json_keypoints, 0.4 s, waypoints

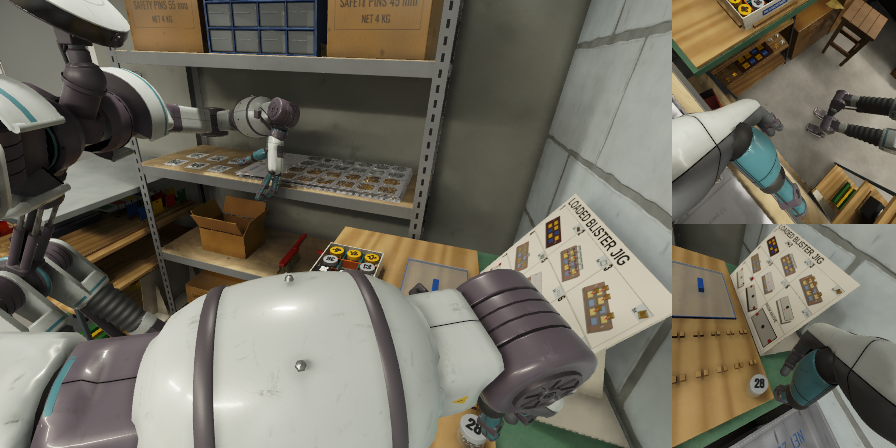R 884 -473 944, -2 4 -100, 91 42 0, 8, tips 21 38 154, 23 79 155, 9 54 93. L 383 348 984, -73 14 -67, -51 53 67, 119, tips 21 14 152, 30 -130 154, 6 -130 154. Base. Camera 645 -735 1352, 3 90 -44, 100 -2 4
{"right": {"points": [885.9, -477.3, 1063.9, 871.0, -478.7, 944.0, 896.7, -466.9, 944.0], "thumb": [21.1, 37.7, 153.6], "index": [23.3, 78.6, 154.9], "middle": [8.7, 54.3, 92.8]}, "left": {"points": [470.8, 330.8, 1064.0, 347.3, 384.7, 1030.9, 418.4, 310.7, 937.1], "thumb": [21.4, 13.5, 151.9], "index": [29.9, -129.6, 153.6], "middle": [5.8, -130.1, 154.5]}, "base": [0.0, 0.0, 0.000]}

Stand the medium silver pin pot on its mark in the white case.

{"right": {"points": [873.4, -450.3, 1023.2, 857.2, -452.3, 903.3, 885.4, -439.3, 903.3], "thumb": [21.1, 35.7, 153.5], "index": [23.3, 80.6, 154.9], "middle": [8.7, 53.8, 92.5]}, "left": {"points": [470.5, 331.0, 1064.0, 347.1, 384.9, 1031.0, 418.2, 310.9, 937.2]}, "base": [0.0, -0.1, 0.000]}
